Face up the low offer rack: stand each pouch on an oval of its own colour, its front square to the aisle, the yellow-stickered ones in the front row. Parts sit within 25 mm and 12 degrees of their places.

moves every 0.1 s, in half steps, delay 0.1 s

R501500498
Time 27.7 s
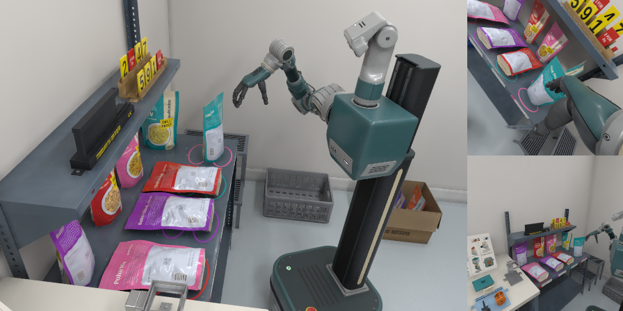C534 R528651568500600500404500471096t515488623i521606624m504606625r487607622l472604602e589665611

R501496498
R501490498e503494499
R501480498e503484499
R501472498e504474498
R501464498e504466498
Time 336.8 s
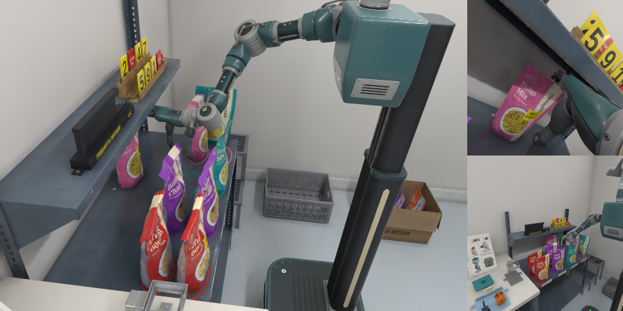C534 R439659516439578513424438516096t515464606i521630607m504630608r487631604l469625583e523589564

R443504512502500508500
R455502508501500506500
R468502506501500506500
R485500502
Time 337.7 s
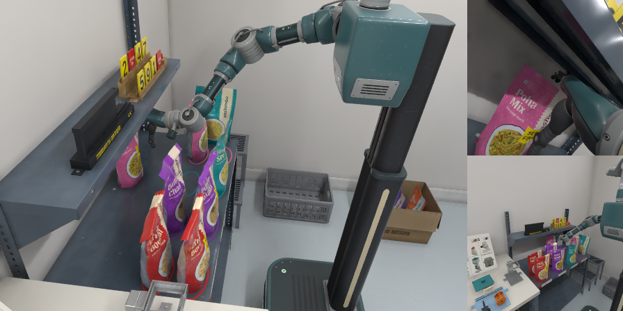C534 R424660519433573514428432515096t515464606i521630607m504630609r487631604l469625583e521592558

R502498497
hold
hold
R502498497
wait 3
R490502501t500505506i500492506m500494505r500494505l501496505
R476508504500498500500t500511509i500487510m500488509r500489509l502491510e492502479
R465516507498498492500t500511509i500486510m500487510r500488510l502491510
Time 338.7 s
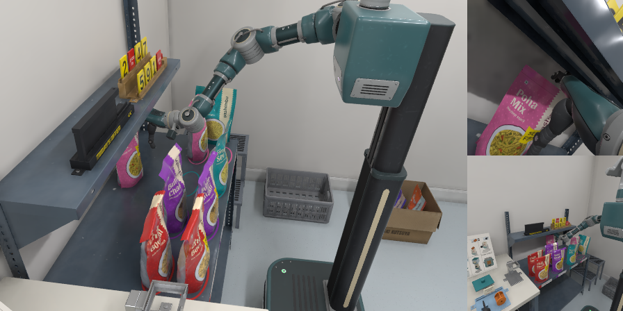C534 R424660519433573514428432515096t515465607i521628609m504629610r487629606l470624584e521592557

R460520508497498486500t500509507i500487509m500488509r500488509l501489510
R466522505497498482500t501506504i500488508m500488508r500488508l501489509
R479520504497500482500t501505502i500488506m500487506r500487506l501489508
R491510499497500489500t500504502i500486504m500487503r500487504l501491506
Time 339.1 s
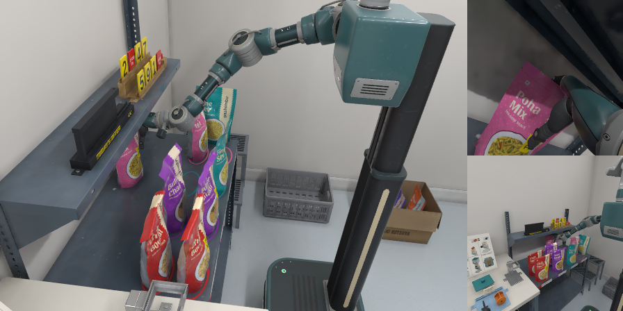C534 R416665521439579512423438515096t515477618i521611621m504613622r487614618l472610598e519593552

Rt500506503i500490502m500488501r500488501l500491505
Rt500508504m500495500r500494500l500497502
R504498498500500500500t500509504m500497500r500497500l500498501
Rt500511503r500499500l500499501
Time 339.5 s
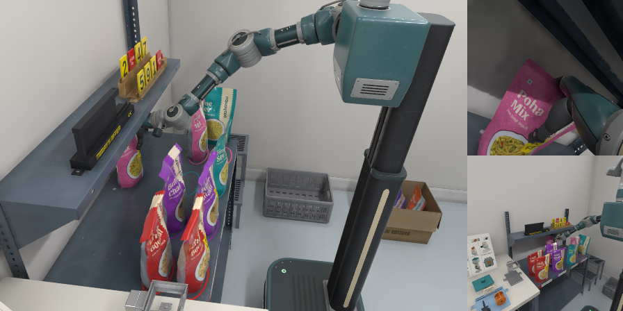C534 R415667521444582511420442516096t515485621i521597625m504598625r488598621l472600605e518593550

Rt499516502i500492501m500489500r500488500l500490504
Rt498526502i501483501m499486500r499484501l498493503
Rt498535501i503489502m499490502r499485501l497498501
Rt501536497i502491502m499491502r499487500l497505498
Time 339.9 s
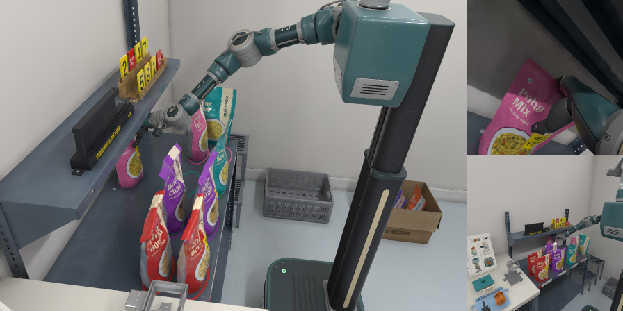C534 R415667521444582511420443516071t514503625i521589626m504589625r487588622l472590609e518593551

Rt504535493i501492501m500491501r500488500
Rt505531490i500489500m500489500r501488500l499503499
Rt504522493i499488500m500489500r501490499l499503499
Ri499489499m500489499l500502499
